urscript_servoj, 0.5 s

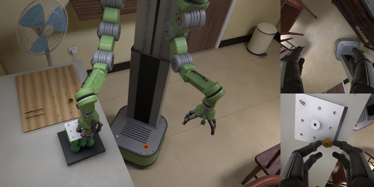R joints -14 26 26 55 129 136 -11, 597 -68 981, 0 0 -100, -90 43 0, 29, tips 19 -22 147, 18 23 147, -18 22 147, -18 -22 146. L joints 40 -35 72 75 59 -147 109, 334 412 987, 0 0 -100, 0 -100 0, 126, tips 18 74 147, 18 -74 147, -18 -74 147, -18 74 147. Torso joints 821. Base. Camera 1144 317 1993, -65 -19 -74, -37 93 8
servoj([-0.2449, 0.4582, 0.4467, 0.9576, 2.2507, 2.3732, -0.1999]) # right
rq_move(197) # right
set_thumb([0.019, -0.022, 0.147]) # right
set_index([0.018, 0.023, 0.147]) # right
set_middle([-0.018, 0.022, 0.147]) # right
set_ring([-0.018, -0.022, 0.146]) # right
servoj([0.7029, -0.6106, 1.2578, 1.3134, 1.0364, -2.5670, 1.9039]) # left
rq_move(0) # left
set_thumb([0.018, 0.074, 0.147]) # left
set_index([0.018, -0.074, 0.147]) # left
set_middle([-0.018, -0.074, 0.147]) # left
set_ring([-0.018, 0.074, 0.147]) # left
set_torso([0.821])
set_base([0.000, 0.000, 0.0000])

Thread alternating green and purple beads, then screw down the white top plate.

servoj([-0.2499, 0.3041, 0.6667, 0.8873, 2.2607, 2.3609, -1.2911]) # right
rq_move(195) # right
set_thumb([0.018, -0.023, 0.147]) # right
set_ring([-0.018, -0.023, 0.146]) # right
servoj([0.7025, -0.6097, 1.2575, 1.3128, 1.0362, -2.5667, 1.9040]) # left
set_base([0.000, 0.000, 0.0002])
